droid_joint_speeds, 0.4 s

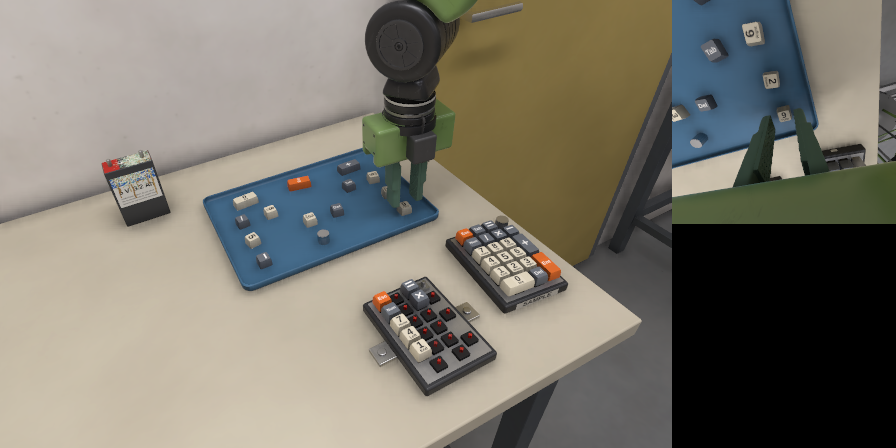R joints 10 33 117 0 30 42, 734 -116 23, 0 0 -100, -78 -62 0, 26. Torso joints 551. Base. Camera 655 434 452, 24 -72 -65, -96 -28 -5

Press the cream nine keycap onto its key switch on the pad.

[0.00, 0.04, 0.02, 0.00, -0.06, 0.00, 0.75, 0.000, 0.000, 0.000, 0.000]
